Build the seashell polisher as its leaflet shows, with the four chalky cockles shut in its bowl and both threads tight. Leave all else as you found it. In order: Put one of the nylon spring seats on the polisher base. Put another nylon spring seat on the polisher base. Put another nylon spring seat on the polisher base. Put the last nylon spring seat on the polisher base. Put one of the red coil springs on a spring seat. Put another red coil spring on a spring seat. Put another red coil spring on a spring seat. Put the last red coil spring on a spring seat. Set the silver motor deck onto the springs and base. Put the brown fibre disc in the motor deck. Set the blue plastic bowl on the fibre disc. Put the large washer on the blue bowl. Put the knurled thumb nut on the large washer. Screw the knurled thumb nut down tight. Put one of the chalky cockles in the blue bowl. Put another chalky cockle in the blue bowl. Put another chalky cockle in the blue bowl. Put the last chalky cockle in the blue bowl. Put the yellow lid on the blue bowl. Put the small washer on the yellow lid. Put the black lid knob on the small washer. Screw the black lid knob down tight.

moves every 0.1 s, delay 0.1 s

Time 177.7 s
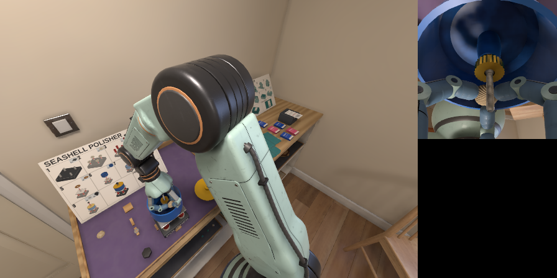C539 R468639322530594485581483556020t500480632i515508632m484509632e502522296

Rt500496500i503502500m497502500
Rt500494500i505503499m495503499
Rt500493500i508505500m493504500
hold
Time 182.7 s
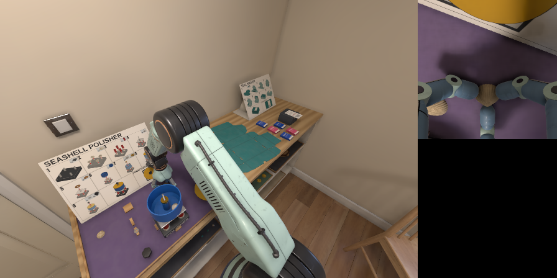C539 R445676367500600500584500554023t500480633i516510633m483510633e487551324

Rt500502498i497498497m504498497
Ri496497497m505497497
R500501500t500503499
R500496500
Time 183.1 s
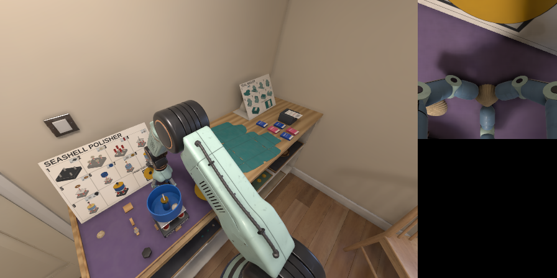C539 R445676367500600500584500554023t500480632i516509632m483510632e487551324

R500488500
R500474500
R500460499501499500500
R503448494502492498500
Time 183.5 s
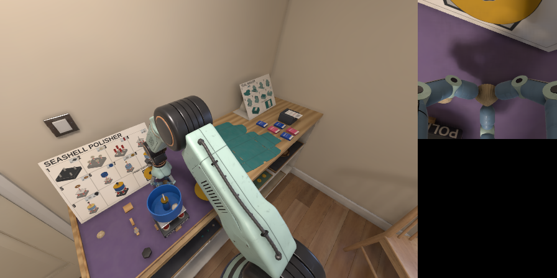C539 R445670367500600500584500554023t500480633i516509632m483510633e489548322

R505441488502483495500
R510441480502475491500
R515445471502469489500
R519452463502467487500
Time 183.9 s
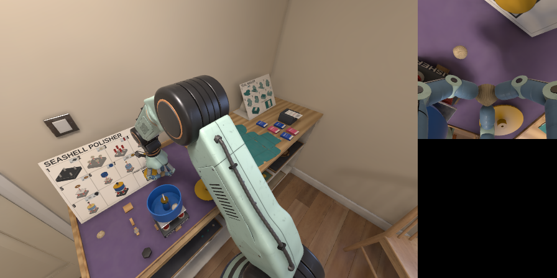C539 R449643361508600506564491576022t500480633i516509632m483510633e496533311

R523457457501465486500
R526467452499466486500
R527478452498470486500
R523493460498477488500t500503498i495499498
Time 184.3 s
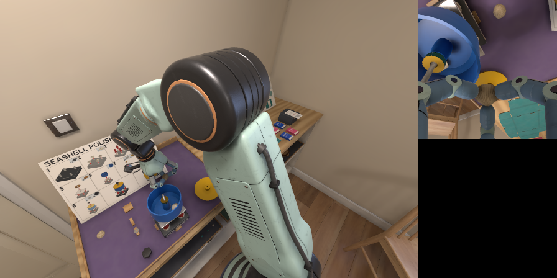C539 R460627342521597516517481597022t500480633i516509632m483510633e506520295

R517508469498485491500
R510523482498491495500
R504531492499495497500
R501527498499498498500
